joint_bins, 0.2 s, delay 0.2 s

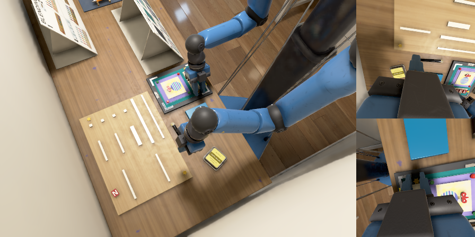R joints -8 -22 122 25 -95 -79, 298 -91 31, 1 43 -90, 100 -1 1, 23. L joints -12 10 113 -2 -111 9, 502 131 134, 21 -1 -98, -4 -100 0, 0. Torso joints 720. Base. Camera 686 328 1022, -23 -32 -92, -89 45 6

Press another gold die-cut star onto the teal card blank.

104 132 133 100 119 149 63 128 128 128 128 128 128 1 128 128 128 128
